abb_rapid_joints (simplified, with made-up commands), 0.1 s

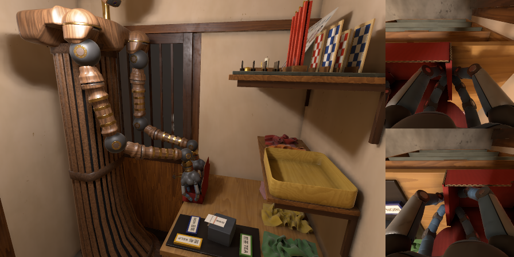R joints -21 7 -18 71 -8 -70 -4, 539 42 861, 21 -3 -98, 69 71 13, 39, tips 0 -25 180, 39 1 179, 1 34 179, -23 0 180. L joints -5 -7 5 85 0 -64 -45, 534 248 854, 24 0 -97, -69 70 -17, 11, tips 0 16 177, 14 -1 177, 1 -14 177, -15 2 177. Torso joints 725. Base. Camera 815 -1073 1624, -25 93 -26, 97 26 2
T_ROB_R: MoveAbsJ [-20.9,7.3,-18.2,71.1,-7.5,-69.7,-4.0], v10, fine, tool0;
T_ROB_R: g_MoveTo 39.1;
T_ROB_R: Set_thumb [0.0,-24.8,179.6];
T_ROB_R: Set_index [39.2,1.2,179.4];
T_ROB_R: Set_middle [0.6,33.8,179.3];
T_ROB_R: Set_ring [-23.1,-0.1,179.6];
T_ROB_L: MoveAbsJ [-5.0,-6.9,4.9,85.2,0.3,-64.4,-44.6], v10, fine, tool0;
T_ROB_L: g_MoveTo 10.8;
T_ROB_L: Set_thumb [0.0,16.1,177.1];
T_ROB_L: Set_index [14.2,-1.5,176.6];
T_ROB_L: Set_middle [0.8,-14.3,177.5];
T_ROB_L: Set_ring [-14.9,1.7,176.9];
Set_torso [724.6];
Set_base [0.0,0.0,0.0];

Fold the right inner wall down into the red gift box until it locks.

T_ROB_R: MoveAbsJ [-21.0,7.4,-18.2,71.0,-7.6,-69.7,-3.9], v10, fine, tool0;
T_ROB_R: g_MoveTo 16.0;
T_ROB_R: Set_thumb [0.0,-11.3,173.5];
T_ROB_R: Set_index [22.7,0.2,172.9];
T_ROB_R: Set_middle [-0.4,17.8,172.3];
T_ROB_R: Set_ring [-8.3,-0.1,171.2];
T_ROB_L: MoveAbsJ [-5.0,-6.9,4.9,85.3,0.3,-64.5,-44.7], v10, fine, tool0;
T_ROB_L: g_MoveTo 0.0;
T_ROB_L: Set_thumb [3.0,-0.9,166.0];
T_ROB_L: Set_index [-5.8,13.5,163.6];
T_ROB_L: Set_middle [-13.1,9.7,160.4];
T_ROB_L: Set_ring [5.3,-13.4,163.7];
Set_base [0.0,0.1,0.0];
